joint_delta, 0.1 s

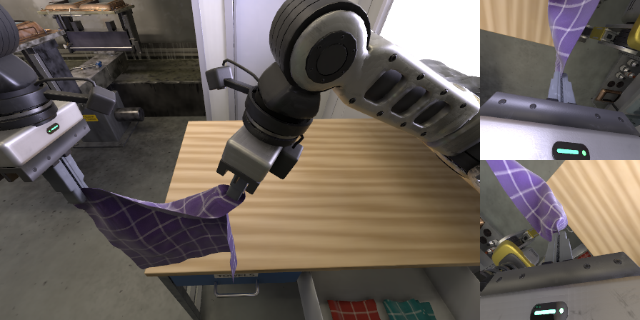R joints 80 23 -63 123 90 -97 35, 316 4 1123, 5 31 -95, 89 -44 -9, 2. L joints 85 64 -63 128 -72 111 -20, 309 241 1122, -10 -1 -100, -99 -4 10, 2. Torso joints 484. Base. Head 0 43. Camera 123 0 1362, 73 0 -68, 0 -100 0

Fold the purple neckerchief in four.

R500500500500500500500498 L500500500500500500500499 B500500500
